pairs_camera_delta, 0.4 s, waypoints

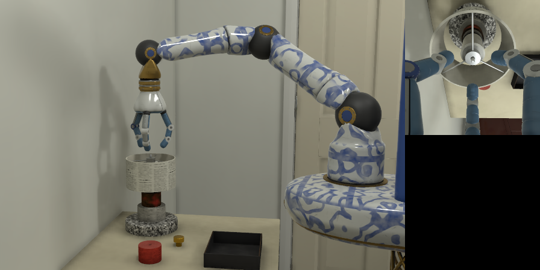R -146 24 1456, 0 99 15, 79 9 -61, 56, tips 0 -36 147, 31 18 147, -31 18 147. Base. Camera 489, 0 -99 -15

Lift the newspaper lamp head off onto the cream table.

position x=+1 y=+51 z=+7 rotation rx=+0.0 ry=+0.0 rz=+0.1 grip=+1 thumb thumb_x=+0 thumb_y=+0 thumb_z=+0 index index_x=+0 index_y=+0 index_z=+0 middle middle_x=+0 middle_y=+0 middle_z=+0
